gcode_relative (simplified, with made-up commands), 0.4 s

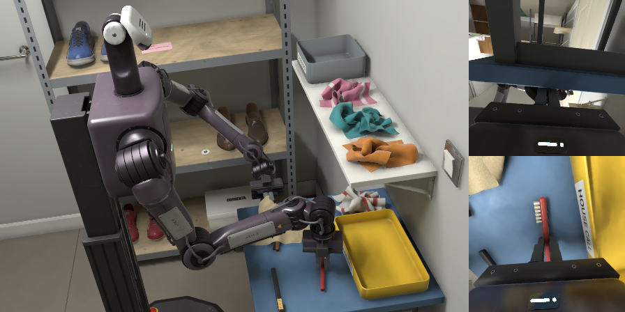R 521 -215 15, 0 0 -100, 97 -26 0, 10. L 419 77 18, -2 -100 0, 100 -2 -1, 2. Base. Camera 240 -1318 1207, 4 82 -57, 99 -12 -9

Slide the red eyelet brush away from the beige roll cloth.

T1 G91 G1 X-10.3 Y-29.1 Z9.0 A0.0 B0.0 C-13.3 S8.1
T2 G91 G1 X-0.2 Y-0.3 Z0.1 A0.0 B0.0 C0.0 S3.4
